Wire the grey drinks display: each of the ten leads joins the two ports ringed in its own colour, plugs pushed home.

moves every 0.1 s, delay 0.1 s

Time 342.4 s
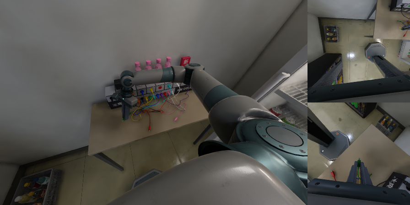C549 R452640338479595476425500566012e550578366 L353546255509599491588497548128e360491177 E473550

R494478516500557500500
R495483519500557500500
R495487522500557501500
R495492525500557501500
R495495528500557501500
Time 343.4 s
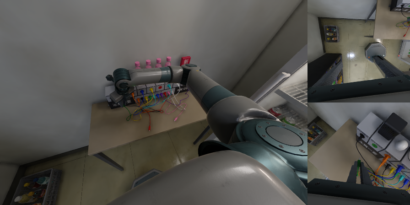C549 R446632359477595522570500572012e545578366 L353546255509599491588497548128e360491177 E473550

R489511546501540500500e468507494
R490513540501527501500e477506495
R493511531501515501500
R496507519501507501500
R499503510
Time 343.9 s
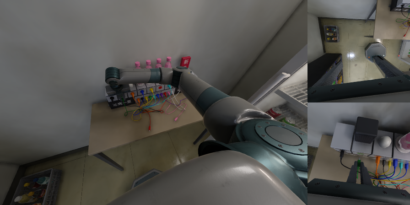C549 R442637375490595530594500533012e534580364 L354546255509599491588497548128e360491177 E473550

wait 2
R501499500
hold
R501499500
hold
R501499500
R500499501
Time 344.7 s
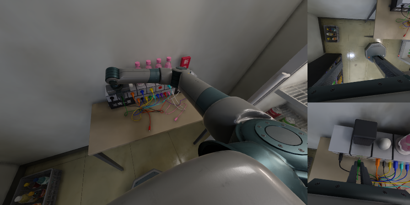C549 R441638377490595531595500532012e533581364 L354546255509599491588497548128e360491177 E473550

R500499503
R500499504
R500499506
R499499508
R498499510
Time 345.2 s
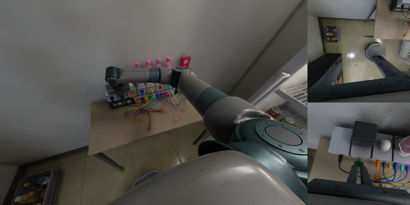C549 R441638378490595531595500532012e533581364 L353546255509599491588497548128e360491177 E473550

R497499513
R496499515
R497499515
R497499514
hold
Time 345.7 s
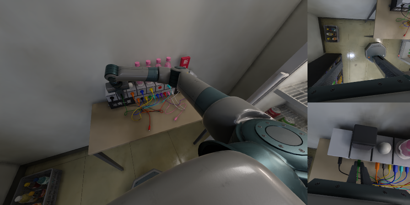C549 R440638382491595529595500532012e531580365 L353546256509599491588497548128e359491179 E473550

hold
R500499505
R502499500
R502499499
hold
hold
